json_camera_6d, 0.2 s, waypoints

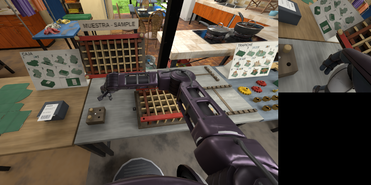R -182 26 574, -1 65 76, -72 -54 45, 32, tips 13 17 105, 20 62 106, 5 62 106, -8 33 55, -18 33 50. Base. Camera 601, 0 -64 -76
{"arm": {"position": [-0.182, 0.026, 0.574], "rotation": [-0.699, 0.543, -0.466, -0.715, -0.536, 0.448], "gripper": 0.032, "thumb": [0.013, 0.017, 0.105], "index": [0.020, 0.062, 0.106], "middle": [0.005, 0.062, 0.106], "ring": [-0.008, 0.033, 0.055], "little": [-0.018, 0.033, 0.050]}, "base": [0.000, 0.000, 0.000]}

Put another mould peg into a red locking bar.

{"arm": {"position": [-0.237, 0.039, 0.563], "rotation": [-0.692, 0.548, -0.469, -0.721, -0.535, 0.439], "gripper": 0.033, "thumb": [0.013, 0.017, 0.104], "index": [0.020, 0.062, 0.105], "middle": [0.005, 0.062, 0.105], "ring": [-0.009, 0.033, 0.056], "little": [-0.018, 0.033, 0.049]}, "base": [0.000, 0.000, 0.000]}
